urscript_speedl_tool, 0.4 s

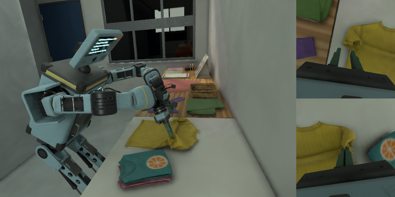R 82 480 848, 34 89 -29, -25 -21 -94, 3. L 121 471 1153, 41 91 -9, -22 0 -98, 31. Base. Camera 556, -2 31 95, 100 7 0

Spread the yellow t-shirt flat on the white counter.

speedl(in_tool([-0.023, -0.080, 0.030, -0.18, -0.02, -0.04]), a=5) # right
rq_move(249) # right
speedl(in_tool([-0.012, -0.031, -0.008, -0.45, 0.01, -0.09]), a=5) # left
rq_move(184) # left
set_base([0.000, 0.000, 0.000])
